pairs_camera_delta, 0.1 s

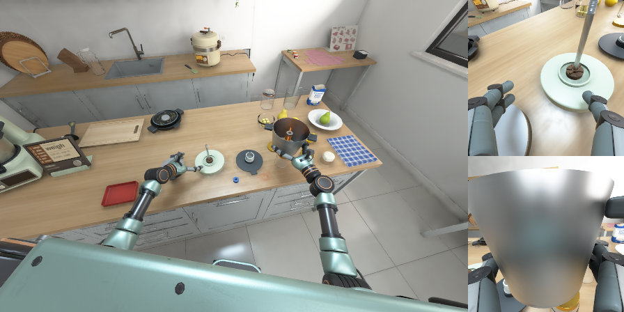R 254 -58 725, -32 -75 58, 95 -25 20, 126, tips 0 -75 145, 12 69 147, -12 66 147. L -236 28 846, 32 -23 92, 86 48 -18, 108, tips 0 67 146, 12 -58 147, -12 -58 147. Base. Head 8 52. Camera 763, 0 -61 -79

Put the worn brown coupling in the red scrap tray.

R: position x=+0 y=+0 z=-2 rotation rx=+0.2 ry=-0.1 rz=+0.0 grip=-15 thumb thumb_x=+0 thumb_y=+44 thumb_z=+6 index index_x=+0 index_y=-44 index_z=+3 middle middle_x=+0 middle_y=-34 middle_z=+3 | L: position x=+50 y=-12 z=+1 rotation rx=-0.6 ry=+2.5 rz=+5.7 grip=-18 thumb thumb_x=+0 thumb_y=-10 thumb_z=+0 index index_x=+0 index_y=+12 index_z=+0 middle middle_x=+0 middle_y=+11 middle_z=+0
